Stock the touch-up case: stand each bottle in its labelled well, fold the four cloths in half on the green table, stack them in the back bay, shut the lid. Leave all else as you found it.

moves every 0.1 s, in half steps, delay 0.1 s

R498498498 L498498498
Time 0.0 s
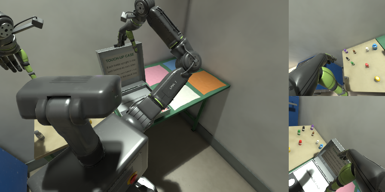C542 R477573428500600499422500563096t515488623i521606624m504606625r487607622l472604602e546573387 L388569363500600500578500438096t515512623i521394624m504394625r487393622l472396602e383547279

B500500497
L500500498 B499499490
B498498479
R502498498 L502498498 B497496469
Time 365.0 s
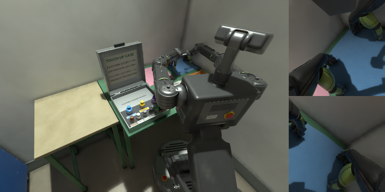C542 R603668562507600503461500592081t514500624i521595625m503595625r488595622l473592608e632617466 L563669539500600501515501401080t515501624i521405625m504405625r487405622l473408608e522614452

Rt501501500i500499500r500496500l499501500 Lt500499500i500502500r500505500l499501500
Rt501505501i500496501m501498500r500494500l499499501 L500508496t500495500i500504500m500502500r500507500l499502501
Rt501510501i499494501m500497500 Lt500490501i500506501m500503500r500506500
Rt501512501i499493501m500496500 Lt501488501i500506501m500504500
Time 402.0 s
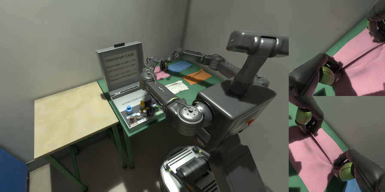C542 R541669525498600500424499565008t516542622i521559624m504569625r488561622l472563609e624618467 L500669503493600499551502414008t516458621i521432625m505438625r488440622l472438609e504612406

R504504496 L504506494
R504500496 L504502494
R504498498t500501500l500499500 L504500494
R504494498t500502500m500497500 L502496494t500499500
R502488498i500498500m500498500r500499500 L502490496i500504499
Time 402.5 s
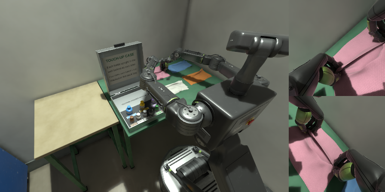C542 R542669525499600499424500565006t516542622i521559624m504566625r488560622l472562609e624618467 L501669502494600498551501414006t516458621i521436625m505438625r488440622l472438609e504612406

R502484498m500498500l500499500 L500486496l500501500
R502484496t500502499i500497500m500498500r500498500l500499500 L500484496t500498500m500501500r500501500
R500486496t500503499m500498500l500498500 L500484496i500501500
R500484496r499498500 L500484496i500501500l500501500
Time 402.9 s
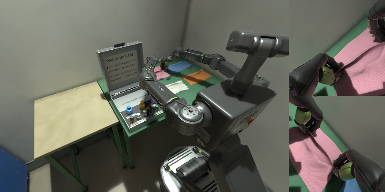C542 R542666525499600499424500565003t516543622i521558624m504563625r488559622l472561609e625617467 L501667502494600497551501414003t516457621i521440624m505438625r488440622l472438609e503611406

R500484496i500497499m500498499 L500486496t500499500i500502500m500501500r500501500
R500484498t500503499l500499500 L500486498t500499500r500501500l500501500
R500484498r500499500 L500484498m500502500r500502500l500501500
R500484498 L502484498t500498500i500502500l500501500
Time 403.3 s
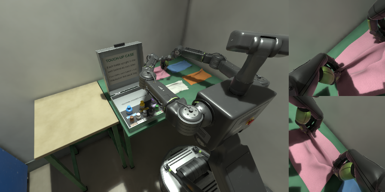C542 R542664525499600499424500565001t516543622i521557624m504561624r487558622l472559609e625616467 L501664502494600497551501414001t516456621i521441624m505439625r488441622l472439609e503610406

R502486496 L500486496l500501500
L500490496m500501499r500501500l500502500
R500496498 Lt500497499i500503499m500502499r500502500
hold
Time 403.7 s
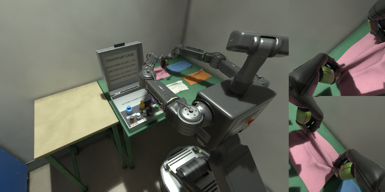C542 R542661525499600499424500565001t516543622i521557624m504561624r487557622l472559609e625615468 L501662502494600497551501414000t516455622i521441625m505441625r488443622l472441609e503608406

hold
R502486496 L502486498
R502474496 L502474498
R502466498 L502468496498500500500
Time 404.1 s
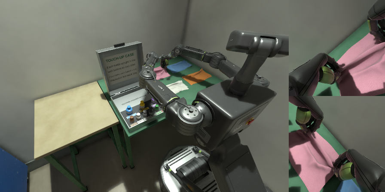C542 R542661525499600499424500565001t516543622i521557624m504561624r487557622l472559609e625614468 L501661502494600497551501414000t516455622i521441624m505442624r488444622l472442609e503608406

R500464498 L500466496
R500464498 L500464498
R500466498 L502466498500500498500
R502466498500500498500 L502466498
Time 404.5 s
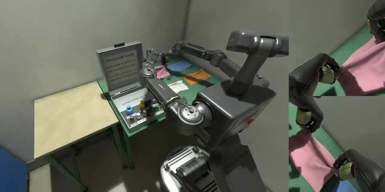C542 R542653525499600499424500565001t516543622i521557624m504561624r487557622l472559609e624611468 L501654502494600496551500414000t516455622i521441624m505442624r488444622l472442609e504605406

R502464498 L502466496
R500466496 L502466496
R500466496 L502464498
R502466496 L502464496498500500500
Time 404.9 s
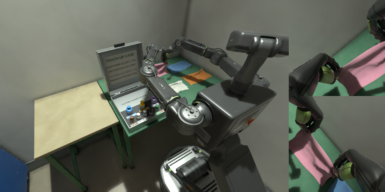C542 R542646525500600498424501565001t516544622i521557624m504561624r487557622l472559609e624608468 L501647502495600496551500414000t516455622i521441624m505442624r488444622l472442609e504602406

R504466496498500500500 L502468494
R505466492 L503468492
R507468487500500498500e502478500 L507468487
R513470481500500498500 L512472479498500498500
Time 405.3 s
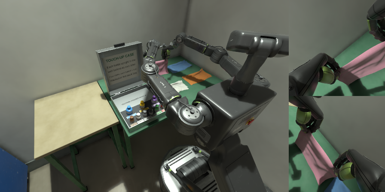C542 R543639524500600497424501565000t516544621i521557624m504561624r487557622l472559609e623605467 L502640502494600495551499414000t516455622i521441624m505442624r488444622l472442609e505598406

R516474475498500498500 L516476473e487480489
R520484468498500496500 L520482468498500498500
R521488464498498496500 L521488464496500498500
R523494464 L521494462
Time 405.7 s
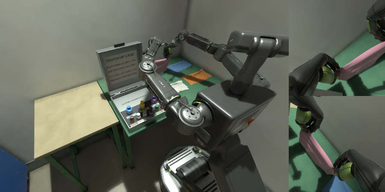C542 R546635519501600497424503565000t516544621i521557624m504561624r487557622l472559609e629601468 L505635497495600494551497414000t516455622i521441624m505442624r488444622l472442609e502594404

R523498464498500498500 L523498462498500498500
R523500462498500496500 L523500462496500496500
R523500462498500496500 L523498462
R523500462496500498500 L521498462498500498500
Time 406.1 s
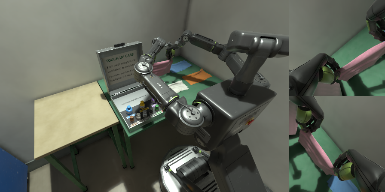C542 R551634512503600496424506564000t515544621i521557624m504561624r487557622l472559609e637602469 L510635489497600492551494414000t516455622i521441624m505442624r488444622l472442609e496593400

R523498464496500498500 L521498464498500498500
R520498468e526492498 L520500468496500498500
R516498473498500498500e518492499 L516500473
R509498483 L509498483
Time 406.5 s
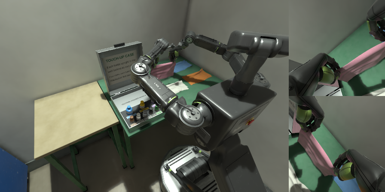C542 R556635504505600494424508564000t515544621i521557624m504561624r487557622l472559609e644601468 L515635481498599490551492414000t516455622i521441624m505442624r488444622l472442609e493593397

hold
R500498498 L500498498
hold
hold
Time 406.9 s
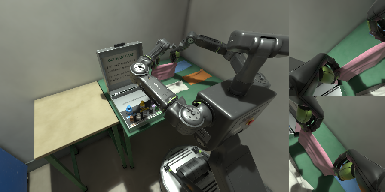C542 R557635503505600493424509564000t515544621i521557624m504561624r487557622l472559609e645601468 L516635480498599489551492414000t516455622i521441624m505442624r488444622l472442609e492593396

hold
hold
L502496496
hold
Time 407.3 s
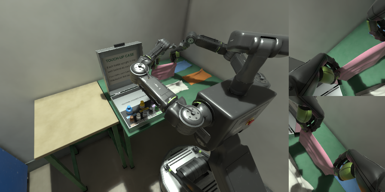C542 R558635503505600493424509564000t515544621i521557624m504561624r487557622l472559609e645601468 L516635479498599489551491414000t516455622i521441624m505442624r488444622l472442609e492593396

hold
hold
hold
hold
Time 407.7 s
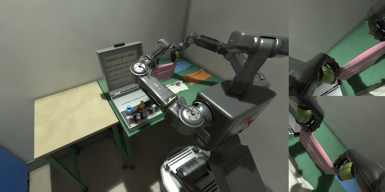C542 R558635503505600493424509564000t515544621i521557624m504561624r487557622l472559609e645601468 L517635479498599489551492414000t516455622i521441624m505442624r488444622l472442609e492593396

hold
hold
hold
hold
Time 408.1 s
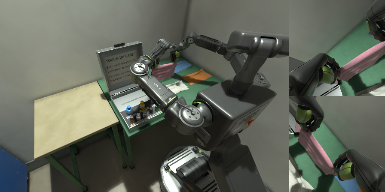C542 R558635503505600493424509564000t515544621i521557624m504561624r487557622l472559609e645601468 L517635479498599489551491414000t516455622i521441624m505442624r488444622l472442609e492593396

hold
hold
hold
hold
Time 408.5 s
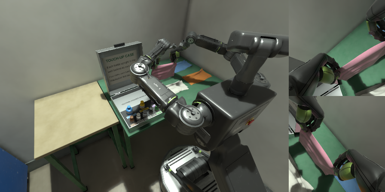C542 R558635503505600493424509564000t515544621i521557624m504561624r487557622l472559609e645601468 L517635479498599489551491414000t516455622i521441624m505442624r488444622l472442609e492593396

hold
hold
hold
hold
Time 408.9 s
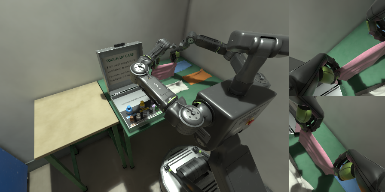C542 R558635503505600493424509564000t515544621i521557624m504561624r487557622l472559609e645601468 L517635479498599489551491414000t516455622i521441624m505442624r488444622l472442609e492593396

R496508502502500500500 L496508502
R494518506502500502500 L492518507502500500500
R493524511502500502500 L491522511504500502500
R491524515504500504500 L491522515e502508502
